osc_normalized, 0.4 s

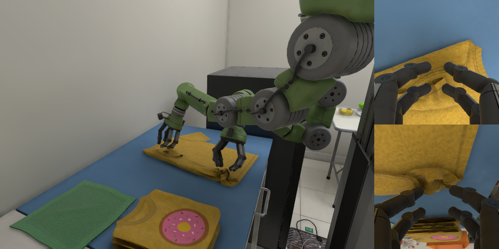R 337 6 63, 7 50 -87, -99 14 0, 36, tips 18 -26 146, 18 26 147, -18 26 146, -18 -26 146. L 644 -62 58, 32 29 -90, 81 -57 11, 17, tips 18 17 145, 18 -15 144, -18 -15 144, -18 16 144. Base. Camera 161 702 488, 41 -84 -35, -90 -43 -1

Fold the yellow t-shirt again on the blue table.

[-0.010, -0.012, 0.048, 0.000, 0.000, 0.000, 0.43, 0.000, 0.000, 0.000, 0.000, 0.000, 0.000, 0.000, 0.000, 0.000, 0.000, 0.000, 0.000, 0.000, 0.153, -0.033, 0.009, 0.063, 0.090, 0.61, 0.000, -0.007, 0.003, 0.000, 0.002, 0.006, 0.000, 0.005, 0.007, 0.000, -0.013, 0.002, 0.000, 0.000, 0.000]
